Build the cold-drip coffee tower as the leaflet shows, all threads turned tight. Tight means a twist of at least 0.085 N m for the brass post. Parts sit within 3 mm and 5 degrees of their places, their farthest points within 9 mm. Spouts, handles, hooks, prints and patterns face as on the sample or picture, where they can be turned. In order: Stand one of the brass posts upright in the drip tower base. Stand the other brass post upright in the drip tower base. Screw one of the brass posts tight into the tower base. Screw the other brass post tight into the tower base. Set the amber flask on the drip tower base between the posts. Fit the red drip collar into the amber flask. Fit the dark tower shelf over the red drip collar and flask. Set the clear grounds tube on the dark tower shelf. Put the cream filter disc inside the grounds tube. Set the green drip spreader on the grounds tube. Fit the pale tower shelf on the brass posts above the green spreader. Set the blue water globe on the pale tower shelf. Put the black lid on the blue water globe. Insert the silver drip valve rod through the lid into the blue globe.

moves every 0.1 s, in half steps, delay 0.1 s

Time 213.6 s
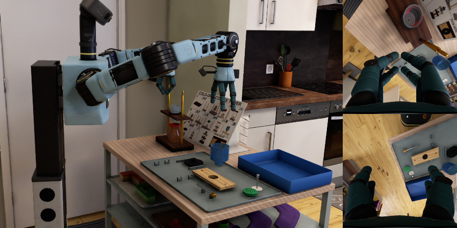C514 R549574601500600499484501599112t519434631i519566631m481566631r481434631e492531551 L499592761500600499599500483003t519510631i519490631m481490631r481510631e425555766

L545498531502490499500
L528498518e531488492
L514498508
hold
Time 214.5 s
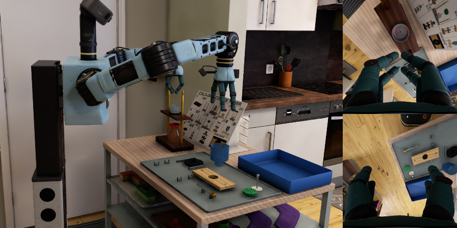C514 R549574601500600499484501599112t519434631i519566631m481566631r481434631e492531551 L509593768500600500600500490003t519510631i519490631m481490631r481510631e433553764

L500504531511500484500
L499508543514500479500
L499510543514500479500
L498512531510500486500
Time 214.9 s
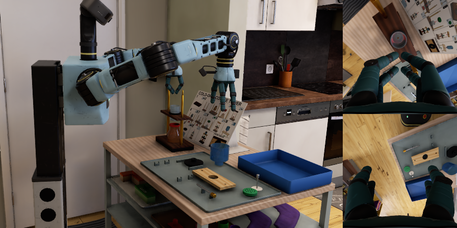C514 R549574601500600499484501599112t519434631i519566631m481566631r481434631e492531551 L509594773508600505599493490003t519510631i519490631m481490631r481510631e430554765

L500514516506500491500
L498514506
L498514499
L499514498
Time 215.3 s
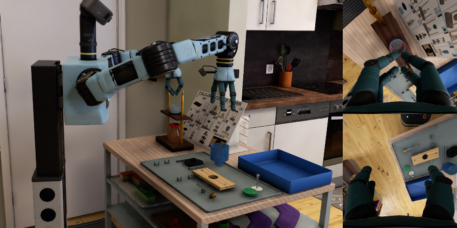C514 R549574601500600499484501599112t519434631i519566631m481566631r481434631e492531551 L509596777513599509599488490003t519510631i519490631m481490631r481510631e427555765

L499518498
L496534499
L496550499
L498566499
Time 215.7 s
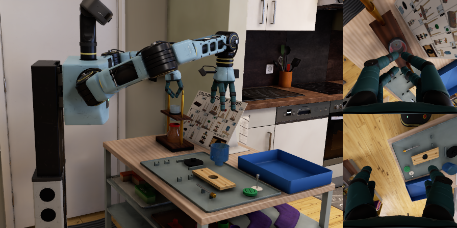C514 R549574601500600499484501599112t519434631i519566631m481566631r481434631e492531551 L509600777513599509599488490003t519510631i519490631m481490631r481510631e426556765

L498572499
L498568499
L496554499
L497532497
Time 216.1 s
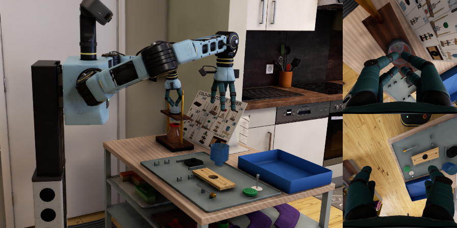C514 R549574601500600499484501599112t519434631i519566631m481566631r481434631e492531551 L509612777513599509599488490003t519510631i519490631m481490631r481510631e426558766

hold
L499502498
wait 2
Lt500505500i500495500m500495500r500505500
hold
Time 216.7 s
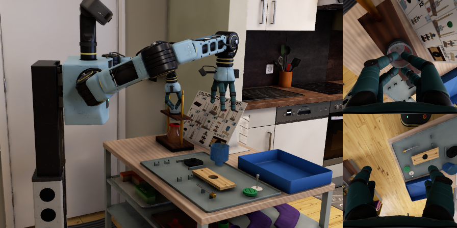C514 R549574601500600499484501599112t519434631i519566631m481566631r481434631e492531551 L509615777513599509599488490003t519510631i519490631m481490631r481510631e425559766

Li500495500
Li500496500
Lt500502501i500496501
Li500496501
Lt500502501i500495501
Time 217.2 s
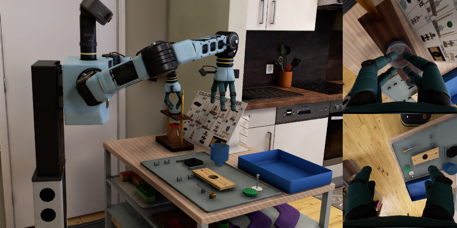C514 R549574601500600499484501599112t519434631i519566631m481566631r481434631e492531551 L509615777513599509599488490010t519514631i519487630m481485631r481515631e425559766

hold
L497494497t500503501i500494502
L497476497
L495456496i500494502
L487450486498500501500t500501500
L472462472496500505500t500499499i500501500
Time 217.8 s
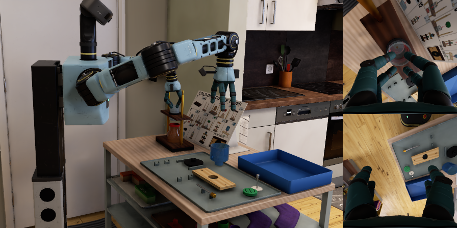C514 R549574601500600499484501599112t519434631i519566631m481566631r481434631e492531551 L509612777513599509599488490017t519516632i519483632m481485631r481515631e425558766

L452492448493500511500i500503499
L436520429492500514500
L428536420489500516500
L428540422490500514500
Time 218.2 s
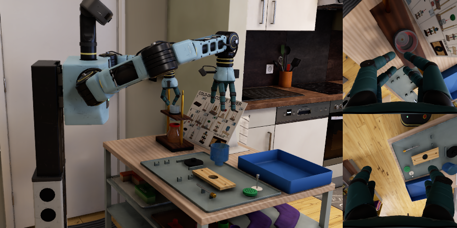C514 R549574601500600499484501599112t519434631i519566631m481566631r481434631e492531551 L503609770509599506599492490015t519515631i519484631m481485631r481515631e421558766

L437536433491498512500i500501500
L452528448493498511500
L470516467
hold
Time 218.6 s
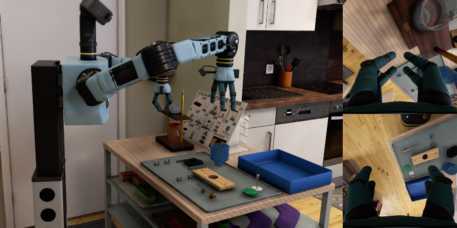C514 R548574601500600499484501599112t519434631i519566631m481566631r481434631e492531551 L493615759502600502600498491014t519515631i519485631m481485631r481515631e415559766

hold
L499500498
hold
hold
B500496498
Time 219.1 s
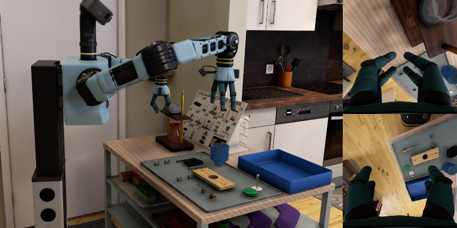C514 R549574601500600499484501599112t519434631i519566631m481566631r481434631e492531551 L491616757500600501600500491014t519515631i519485631m481485631r481515631e415559766

B501486490
B502471480
B502457471
B502447464
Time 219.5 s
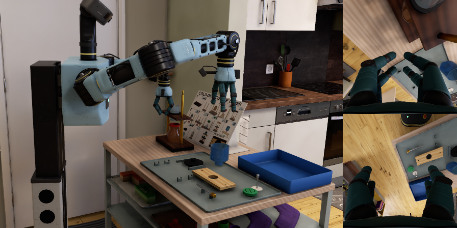C514 R548573591500600499487501599112t519434631i519566631m481566631r481434631e491531543 L497617748500600500599500488014t519515631i519485631m481485631r481515631e420559761

B502442460
B502442461
B501447465
L494502509498500499500 B501458471
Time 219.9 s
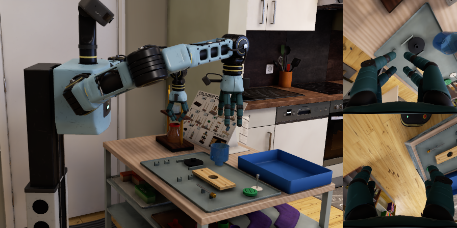C514 R547574549500600500498500600112t519434631i519566631m481566631r481434631e484531512 L513616712500600501597500477014t519515631i519485631m481485631r481515631e437559736

L495502509 B501472480
B501487490
B506493493
B516488486
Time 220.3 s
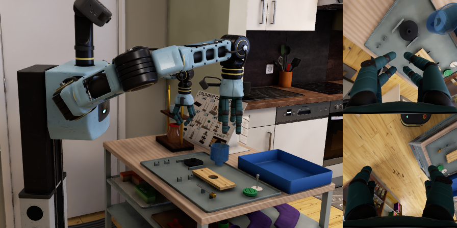C514 R544574532500600500503500600112t519434631i519566631m481566631r481434631e479531495 L519616696500600501596500472014t519515631i519485631m481485631r481515631e445559721

B529478474
B539469464
B545463459
B545461458
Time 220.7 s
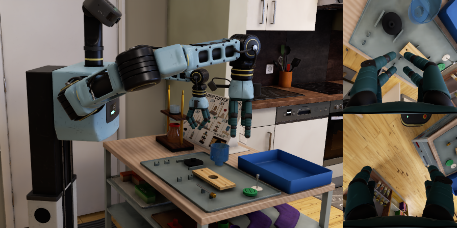C514 R551573514500600499511501599112t519434631i519566631m481566631r481434631e482531483 L538616680500600500593500464014t519515631i519485631m481485631r481515631e464559711

B542465462
B534472468
B523481478
B510491490
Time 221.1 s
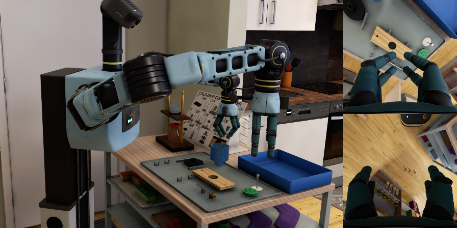C514 R558574484500600500521500598112t519434631i519566631m481566631r481434631e486531461 L563616650500600501589501455014t519515631i519485631m481485631r481515631e492559690

hold
hold
hold
hold
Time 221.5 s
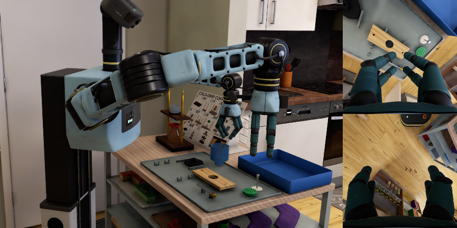C514 R557573483500600499522501597112t519434631i519566631m481566631r481434631e486531457 L563616649500600500589500454014t519515631i519485631m481485631r481515631e496559686

hold
hold
hold
hold
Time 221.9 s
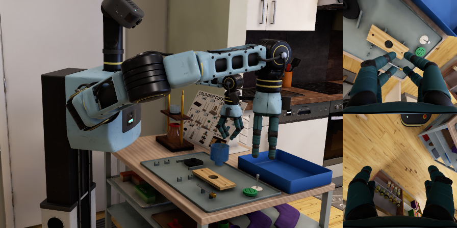C514 R558574482500600500522500597112t519434631i519566631m481566631r481434631e486531458 L564616648500600500589500454014t519515631i519485631m481485631r481515631e497559686

hold
hold
hold
hold
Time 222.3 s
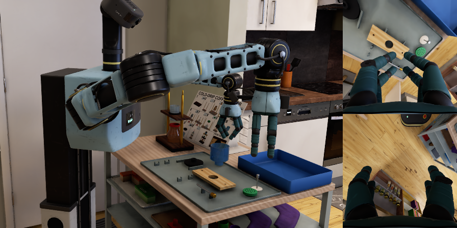C514 R558574483500600499522501597112t519434631i519566631m481566631r481434631e486531458 L564616649500600500589500454014t519515631i519485631m481485631r481515631e497559686

L513512489500508500500t500503500i500497500m500496500r500504500
L528528481500518500500
L552548469500532500500i500497500m500497500r500503500
L569562461500540500500
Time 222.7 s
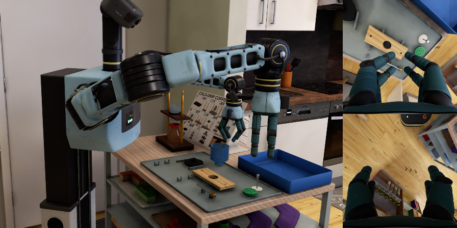C514 R558573483500600499522501597112t519434631i519566631m481566631r481434631e486531458 L567619647500600500586500449019t519518631i519483631m481482631r481518631e499560685

L579572453501546498500
L582576452501548498500
L575572452501546498500
L567562458499542498500
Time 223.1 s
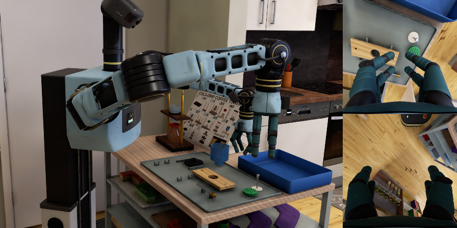C514 R558574483500600499522501597112t519434631i519566631m481566631r481434631e486531458 L580631640499600500570501429020t519518631i519482631m481481631r481518631e512562678

L553548465499534498500
L540536476499526498500
L523522483
hold
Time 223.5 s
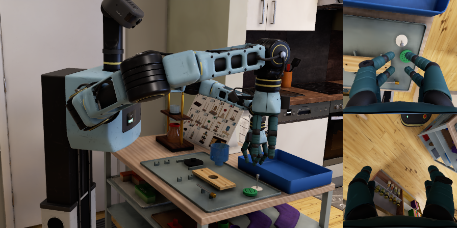C514 R558574483500600499522501597112t519434631i519566631m481566631r481434631e486531458 L589639635499600500555501417020t519518631i519482631m481481631r481519631e522565669

hold
hold
hold
L495516503501500498500
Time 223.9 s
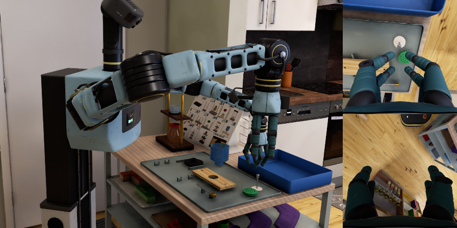C514 R558574483500600500522501597112t519434631i519566631m481566631r481434631e486531458 L590640634500600500554500416020t519518631i519482631m481481631r481519631e524566668

L495536503
L495554505
L495562503
L498556501
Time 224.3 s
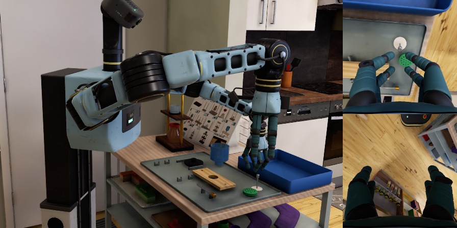C514 R558574483500600500522501597112t519434631i519566631m481566631r481434631e486531458 L590646634500600500554500416020t519518631i519482631m481481631r481519631e524567667

L498546499
L498528499
hold
hold
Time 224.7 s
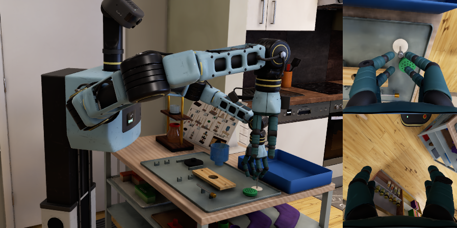C514 R558574483500600500522501597112t519434631i519566631m481566631r481434631e486531458 L590654635500600500554500416020t519518631i519482631m481481631r481519631e525571665

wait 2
L496498499t500496500i500505500m500505500r500495500
L496500499
Lt500496500i500505500m500505500r500495500
Lt500496500i500505500m500505500r500495500
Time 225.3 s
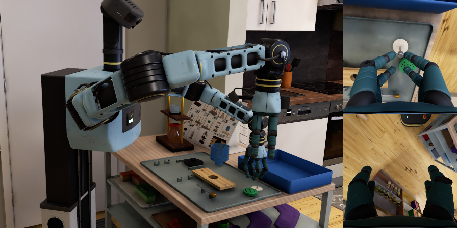C514 R558574483500600500522501597112t519434631i519566631m481566631r481434631e486531458 L590654634500600500554500416014t519515631i519485631m481484631r481515631e525571665

Lt500498500i500502500m500502500r500498500
Lt500497499i500506498m500505498r500494498
Lt500494497i500511495m500510495r500490495
Lt500495498i500509496m500507497r500493497
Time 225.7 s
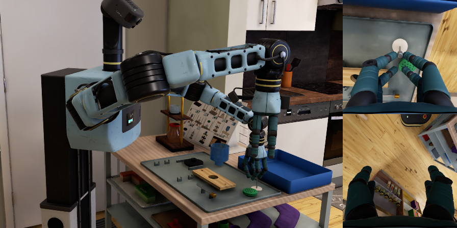C514 R558574483500600500522501597112t519434631i519566631m481566631r481434631e486531458 L590654634500600500554500416009t519513631i519488631m481489631r481511631e525571665

Lt500495498m500505498r500495498
L498494499i500509497
L498476499t500494498m500504499e502486501
L498454499r500495498
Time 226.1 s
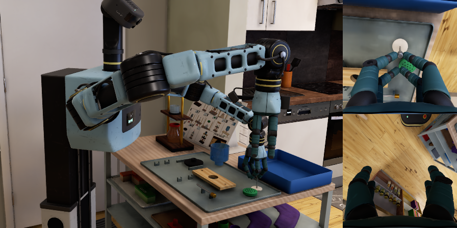C514 R558574483500600500522501597112t519434631i519566631m481566631r481434631e486531458 L590654634500600500554500416007t519512630i519489631m481493629r481506629e525571665

L493432496i500510496m500505498
L484418491
L468404481t500493497i500511495m500506497r500494497
L453394473t500492497i500513494m500507497r500493497
